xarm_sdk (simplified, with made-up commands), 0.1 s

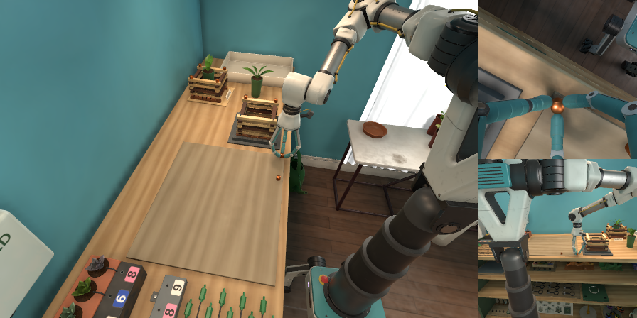R 345 -329 27, 0 0 -100, 7 100 0, 15, tips 0 -14 199, 12 7 199, -12 7 199. Base. Camera 461 407 721, 5 -70 -71, -99 -10 3
arm.set_servo_cartesian([345.2, -328.7, 27.0, 180.0, -0.2, 175.8])
arm.set_gripper_position(73)
arm.move_thumb(0.0, -13.6, 199.0)
arm.move_index(12.1, 7.2, 198.6)
arm.move_middle(-12.3, 6.9, 198.6)
base.move(0.0, 0.0, 0.0)

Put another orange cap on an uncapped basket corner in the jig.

arm.set_servo_cartesian([347.9, -330.3, 53.1, 180.0, -0.2, 175.8])
arm.set_gripper_position(52)
arm.move_thumb(0.0, -12.6, 199.7)
arm.move_index(9.6, 5.7, 198.6)
arm.move_middle(-9.8, 5.4, 198.6)
base.move(0.0, -0.1, 0.0)
